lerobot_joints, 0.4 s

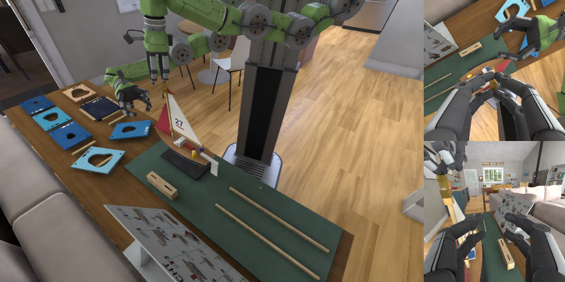R joints 49 16 48 17 138 -141 45, 536 -365 1028, 48 88 -7, 88 -48 -1, 36, tips 18 -26 146, 18 26 146, -18 26 147, -18 -25 147. L joints -50 59 34 24 54 -140 151, 484 -291 1136, 8 -10 -99, -69 -73 2, 0, tips 19 6 147, 18 -6 148, -18 -8 146, -18 5 147. Torso joints 740. Base. Camera 991 135 1452, -65 -30 -70, -41 91 -1
{"right_j1.pos": 49.0, "right_j2.pos": 16.3, "right_j3.pos": 48.2, "right_j4.pos": 17.4, "right_j5.pos": 137.8, "right_j6.pos": -141.3, "right_j7.pos": 45.3, "right_grip.pos": 28, "right_thumb_x.pos": 18.5, "right_thumb_y.pos": -26.0, "right_thumb_z.pos": 146.4, "right_index_x.pos": 18.4, "right_index_y.pos": 25.9, "right_index_z.pos": 146.4, "right_middle_x.pos": -18.4, "right_middle_y.pos": 25.9, "right_middle_z.pos": 146.5, "right_ring_x.pos": -18.4, "right_ring_y.pos": -25.5, "right_ring_z.pos": 146.8, "left_j1.pos": -50.3, "left_j2.pos": 58.7, "left_j3.pos": 34.1, "left_j4.pos": 23.6, "left_j5.pos": 53.9, "left_j6.pos": -139.6, "left_j7.pos": 150.7, "left_grip.pos": 0, "left_thumb_x.pos": 18.6, "left_thumb_y.pos": 5.6, "left_thumb_z.pos": 147.5, "left_index_x.pos": 18.4, "left_index_y.pos": -6.2, "left_index_z.pos": 148.0, "left_middle_x.pos": -18.4, "left_middle_y.pos": -8.2, "left_middle_z.pos": 146.3, "left_ring_x.pos": -18.4, "left_ring_y.pos": 5.0, "left_ring_z.pos": 146.7, "t1.pos": 740.2, "forward.pos": 0.0, "left.pos": 0.0, "turn_left.pos": 0.0}

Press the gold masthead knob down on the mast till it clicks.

{"right_j1.pos": 48.9, "right_j2.pos": 17.0, "right_j3.pos": 47.5, "right_j4.pos": 17.1, "right_j5.pos": 137.6, "right_j6.pos": -141.2, "right_j7.pos": 45.1, "right_grip.pos": 28, "right_thumb_x.pos": 18.5, "right_thumb_y.pos": -25.3, "right_thumb_z.pos": 146.4, "right_index_x.pos": 18.4, "right_index_y.pos": 26.7, "right_index_z.pos": 146.4, "right_middle_x.pos": -18.4, "right_middle_y.pos": 25.8, "right_middle_z.pos": 146.6, "right_ring_x.pos": -18.4, "right_ring_y.pos": -25.1, "right_ring_z.pos": 146.2, "left_j1.pos": -50.2, "left_j2.pos": 58.2, "left_j3.pos": 32.8, "left_j4.pos": 24.4, "left_j5.pos": 52.9, "left_j6.pos": -138.3, "left_j7.pos": 149.7, "left_grip.pos": 0, "left_thumb_x.pos": 18.6, "left_thumb_y.pos": 1.7, "left_thumb_z.pos": 144.5, "left_index_x.pos": 18.4, "left_index_y.pos": 1.6, "left_index_z.pos": 144.6, "left_middle_x.pos": -18.4, "left_middle_y.pos": -3.1, "left_middle_z.pos": 144.7, "left_ring_x.pos": -18.4, "left_ring_y.pos": -0.3, "left_ring_z.pos": 145.2, "t1.pos": 739.3, "forward.pos": -0.1, "left.pos": 0.3, "turn_left.pos": 0.0}
